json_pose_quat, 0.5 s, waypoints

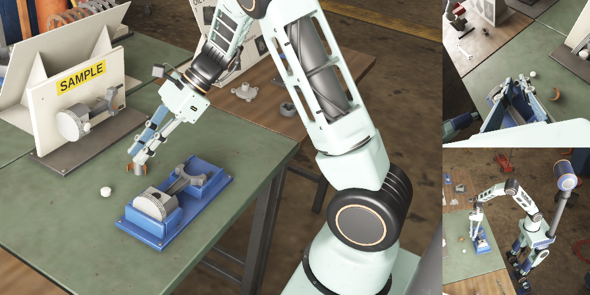R 517 -56 155, 32 56 -76, 87 -50 0, 19. Base. Camera -18 589 788, 38 -71 -59, -85 -52 9
{"arm": {"position": [0.517, -0.056, 0.155], "rotation": [0.172, -0.812, -0.471, -0.300], "gripper": 0.019}, "base": [0.000, 0.000, 0.000]}

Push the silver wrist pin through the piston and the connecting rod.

{"arm": {"position": [0.436, -0.070, 0.151], "rotation": [0.201, -0.772, -0.532, -0.284], "gripper": 0.000}}
